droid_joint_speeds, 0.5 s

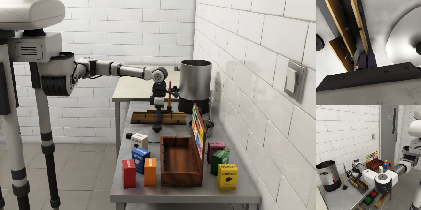R joints -89 87 93 106 94 88 162, 637 282 29, 0 1 -100, 0 -100 -1, 4. Torso joints 588. Base. Camera 590 -1136 607, 3 94 -34, 100 -2 2

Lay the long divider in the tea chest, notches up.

[0.03, 0.11, -0.13, 0.06, -0.14, 0.10, -0.15, 1.00, 0.000, 0.000, 0.000, 0.000]
